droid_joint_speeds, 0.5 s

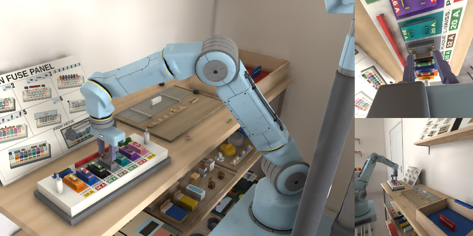R joints -47 31 -22 89 -8 73 95, 512 289 92, 0 -1 -100, -100 6 0, 37. Torso joints 424. Base. Camera -158 892 677, 50 -73 -47, -81 -59 5

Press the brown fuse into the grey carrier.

[0.00, 0.01, 0.00, 0.03, 0.03, -0.05, 0.01, 1.00, 0.000, 0.000, 0.000, 0.000]
